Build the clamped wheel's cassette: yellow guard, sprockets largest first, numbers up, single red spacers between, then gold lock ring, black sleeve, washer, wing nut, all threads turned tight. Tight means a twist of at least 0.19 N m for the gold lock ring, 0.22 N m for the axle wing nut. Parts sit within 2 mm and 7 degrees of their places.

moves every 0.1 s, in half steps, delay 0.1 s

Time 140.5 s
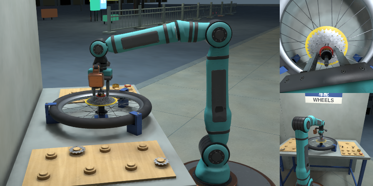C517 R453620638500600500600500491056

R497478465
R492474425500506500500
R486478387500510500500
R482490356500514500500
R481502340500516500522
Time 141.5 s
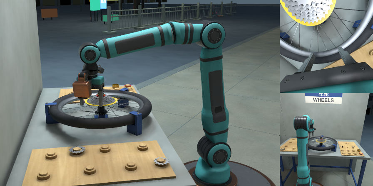C517 R447619594500600501597500477078

R479540334498516501500
R481554340498516501500
R481568346498514501500
R484576354498514501500
R483576365498512501500
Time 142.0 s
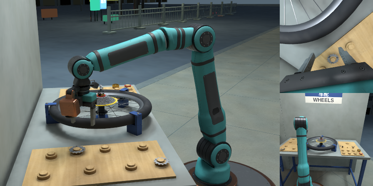C517 R442629562500600501595500467078

R487564391498510501500
R491548421
R496526455498504501500
hold
hold
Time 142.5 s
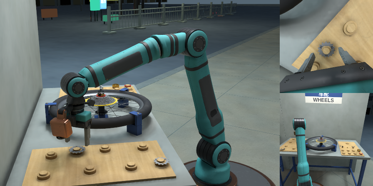C517 R440640543500600500593500462078

R500500500
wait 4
R501498504
R499498504
hold
hold
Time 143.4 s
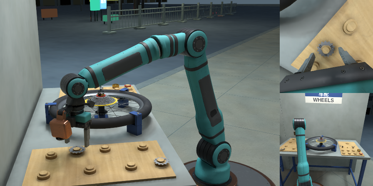C517 R440640543500600500592500462078

hold
R501504502
R501512502
R501524502
R503530501
R503528501
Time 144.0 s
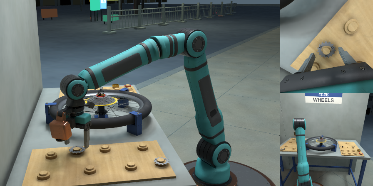C517 R440642543500600500592500462078

R503520501500498500500
hold
hold
R501498502500500500500
R501498502500500500476
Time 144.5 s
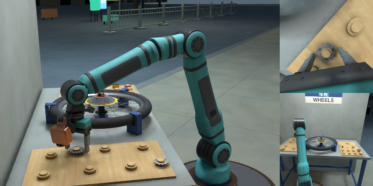C517 R440646543500600500593500463078

hold
hold
hold
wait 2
R502476506
R502454512500502500500
